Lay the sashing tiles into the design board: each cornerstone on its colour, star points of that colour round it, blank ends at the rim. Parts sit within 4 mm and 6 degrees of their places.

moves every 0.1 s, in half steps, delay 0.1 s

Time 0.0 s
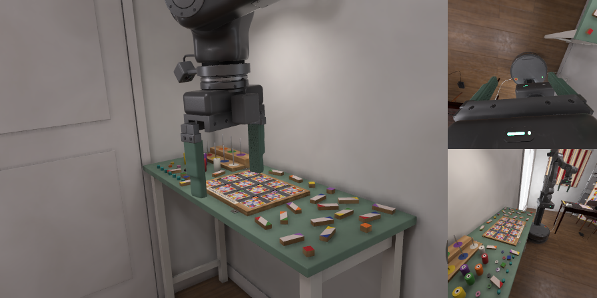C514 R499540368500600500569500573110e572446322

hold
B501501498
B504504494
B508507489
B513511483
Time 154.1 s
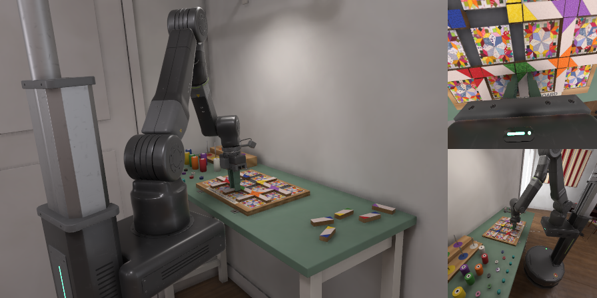C514 R504613554506599490552488415021e474471530

R501502498500500500500
hold
R501502498500500500513
hold
hold
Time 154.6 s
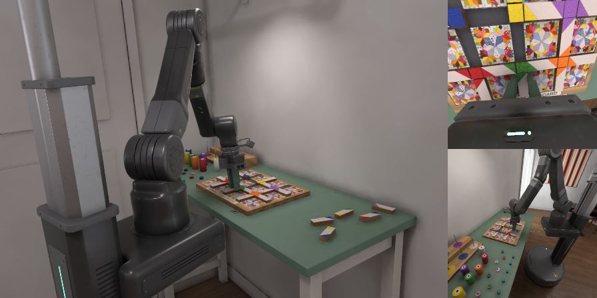C514 R504613554507599489552487415029e474472530

hold
R499498497
R502488497
R506476494
R522474483502500501500
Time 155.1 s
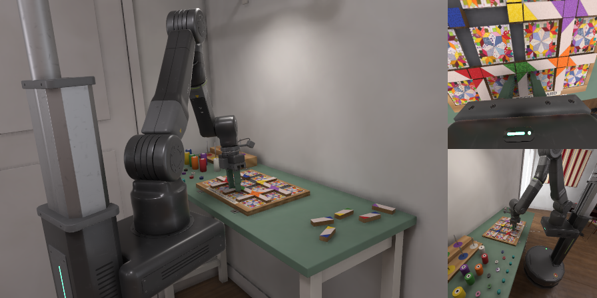C514 R504612554507599489551487415034e474470528

R540478468
R563488451503500502500
R581496437
R593498429503498502500
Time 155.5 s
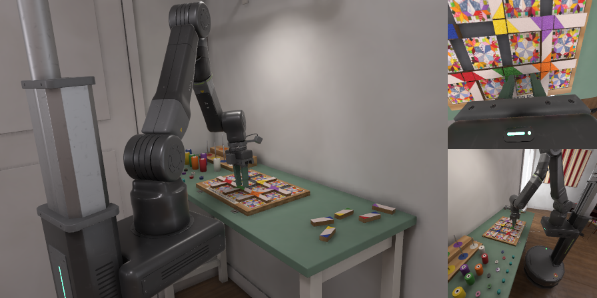C514 R515608546505599491552490415034e483468522

R598498428504498500500
R599498426504500500500
R599498426503500502500
R599498426503498502500
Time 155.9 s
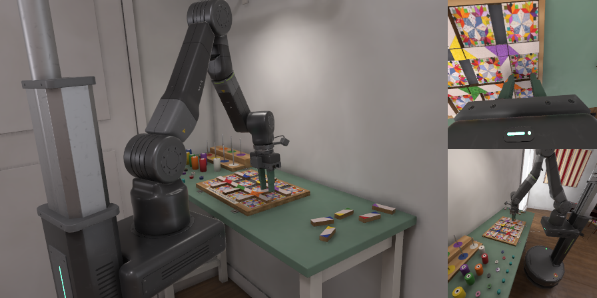C514 R537608531503600494552493415034e498468512

R599500426
R598500425502500501500
R596498427503500502500
R596500427504498500500
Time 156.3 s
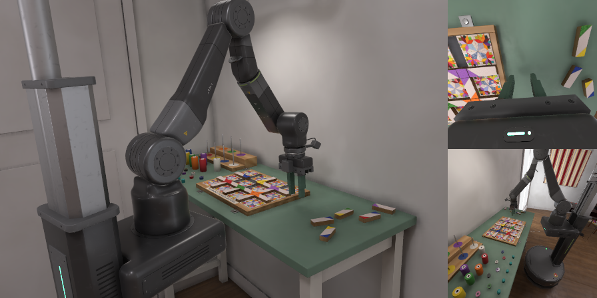C514 R559608515501600497553497415034e512472502

R595504429503498499500
R586508437502500501500
R570510448502500501500
R547510463
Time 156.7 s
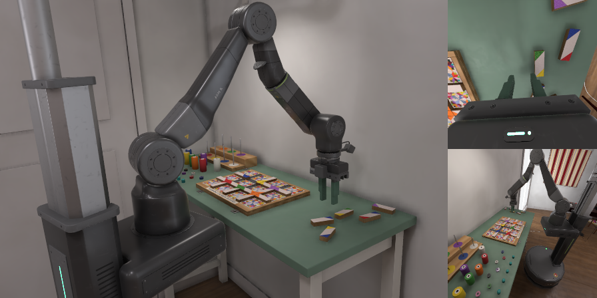C514 R579610501500600500554500416034e524478494

R527506479
R512502491500500500500
hold
hold
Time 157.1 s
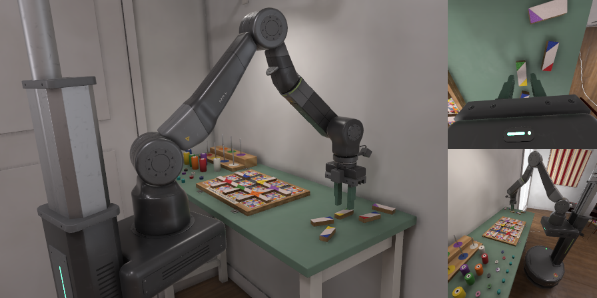C514 R585611497499600500554500416034e527480492

hold
hold
hold
R496498502
hold
